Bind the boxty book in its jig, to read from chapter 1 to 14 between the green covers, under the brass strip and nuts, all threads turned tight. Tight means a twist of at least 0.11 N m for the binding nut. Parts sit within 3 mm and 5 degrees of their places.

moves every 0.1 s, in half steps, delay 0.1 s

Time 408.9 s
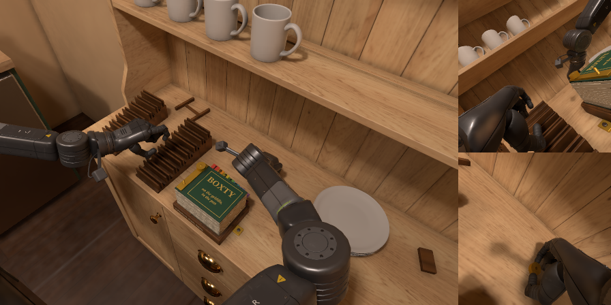C549 R528681383500600500557500582010t517528606i518564607m507544570r490540563l479539557e535606290 L455652389555577533434564460019t517477606i517429608m506457574r490460566l478461560e335621365

Rm500500497r500500497
Rt500502499i501495499m500500497r500501498l500501498
Rt500503499i501495498m500500497r500501498
Ri501494498m500500497r500501498l500500498
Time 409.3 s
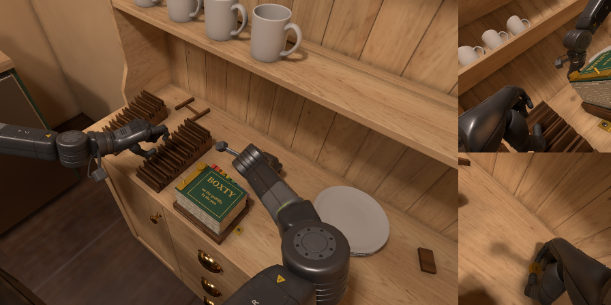C549 R528681383500600500557500582010t518528606i518564608m507544566r490540560l479540554e535606290 L455652389555577533434564460019t517477606i517429608m506457574r490460566l478461560e335621365

Rt500504498i501493497m500501498r500501498l500501498
Rm500501498
Rr500501498
Rl500501499
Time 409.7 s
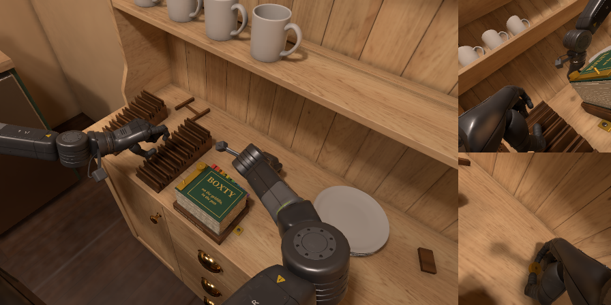C549 R528681383500600500557500583010t518529606i518564608m507545563r490541557l479541552e535606290 L455652389555577533434564460019t517477606i517429608m506457574r490460566l478461560e335621365

Rr499501499
R501496498
R501488498
R499476497r500501499
